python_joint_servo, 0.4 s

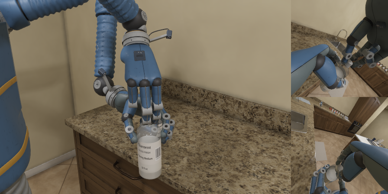R joints 133 -15 36 85 131 78 -34, 637 -40 257, 1 0 -100, 11 -99 0, 23, tips 20 49 197, 41 96 199, 11 101 199, -19 68 90. L joints 112 15 23 118 145 -56 -132, 636 -34 177, 12 -90 -42, -99 -13 0, 70, tips 24 -26 198, 41 -121 199, 11 -122 199, -19 -69 90. Torso joints 430. Camera 630 -887 649, 0 93 -37, 100 0 -2
right.servo_j([2.313, -0.268, 0.621, 1.481, 2.289, 1.367, -0.595])
right.gripper.move(0.023)
right.move_thumb(0.020, 0.049, 0.197)
right.move_index(0.041, 0.096, 0.199)
right.move_middle(0.011, 0.101, 0.199)
right.move_ring(-0.019, 0.068, 0.090)
left.servo_j([1.947, 0.266, 0.403, 2.067, 2.530, -0.985, -2.302])
left.gripper.move(0.070)
left.move_thumb(0.024, -0.026, 0.198)
left.move_index(0.041, -0.121, 0.199)
left.move_middle(0.011, -0.122, 0.199)
left.move_ring(-0.019, -0.069, 0.090)
torso.move(0.430)

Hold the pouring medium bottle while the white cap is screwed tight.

right.servo_j([2.141, -0.220, 0.694, 1.239, 2.383, 1.646, -0.284])
right.gripper.move(0.007)
right.move_thumb(0.031, 0.081, 0.188)
right.move_index(0.039, 0.081, 0.194)
right.move_middle(0.010, 0.085, 0.192)
left.servo_j([1.945, 0.271, 0.403, 2.069, 2.527, -0.990, -2.298])
left.gripper.move(0.055)
left.move_thumb(0.030, -0.058, 0.192)
left.move_index(0.039, -0.105, 0.197)
left.move_middle(0.011, -0.106, 0.195)
